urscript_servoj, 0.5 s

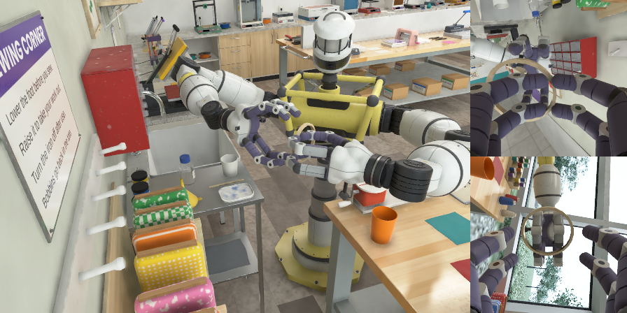R joints 132 38 -123 100 53 25 56, 769 21 1265, 28 96 1, -17 4 98, 126, tips 29 -76 235, 29 76 235, -29 76 235, -29 -76 235. L joints 105 26 -90 50 3 82 3, 826 66 1271, -27 -96 -2, 95 -27 18, 6, tips 30 17 210, 29 -15 211, -29 -17 211, -29 18 210. Torso joints 441. Camera 1719 347 1768, -76 -42 -49, -45 89 -6
servoj([2.3117, 0.6574, -2.1529, 1.7527, 0.9187, 0.4390, 0.9747]) # right
rq_move(95) # right
set_thumb([0.029, -0.076, 0.235]) # right
set_index([0.029, 0.076, 0.235]) # right
set_middle([-0.029, 0.076, 0.235]) # right
set_ring([-0.029, -0.076, 0.235]) # right
servoj([1.8297, 0.4541, -1.5755, 0.8688, 0.0474, 1.4275, 0.0471]) # left
rq_move(247) # left
set_thumb([0.030, 0.017, 0.210]) # left
set_index([0.029, -0.015, 0.211]) # left
set_middle([-0.029, -0.017, 0.211]) # left
set_ring([-0.029, 0.018, 0.210]) # left
set_torso([0.441])

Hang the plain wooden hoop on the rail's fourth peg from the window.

servoj([2.3215, 0.6459, -2.1738, 1.7441, 0.9084, 0.4746, 0.9886]) # right
servoj([1.8206, 0.4614, -1.5670, 0.8888, 0.0591, 1.3995, 0.0462]) # left
rq_move(255) # left
set_thumb([0.029, 0.013, 0.208]) # left
set_index([0.029, -0.007, 0.207]) # left
set_middle([-0.029, -0.008, 0.206]) # left
set_ring([-0.029, 0.010, 0.207]) # left
